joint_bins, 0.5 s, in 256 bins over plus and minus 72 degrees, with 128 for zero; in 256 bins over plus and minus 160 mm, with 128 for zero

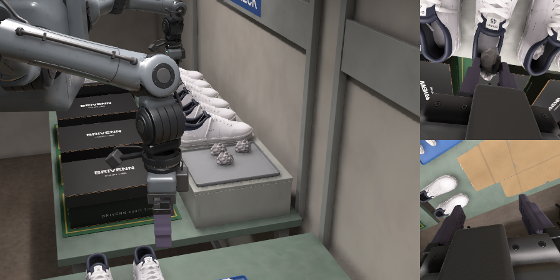R joints 2 117 -13 122 -66 17 122, 331 -489 434, 0 0 -100, 0 -100 0, 94. L joints 95 83 -116 49 -74 14 72, 308 779 311, 0 0 -100, 23 -97 0, 33. Torso joints 683. Base. Camera 391 -1358 1004, 3 91 -42, 100 -3 0

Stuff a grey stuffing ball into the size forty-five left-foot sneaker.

128 128 128 128 128 128 128 255 123 126 126 124 133 133 126 82 128 128 128 128
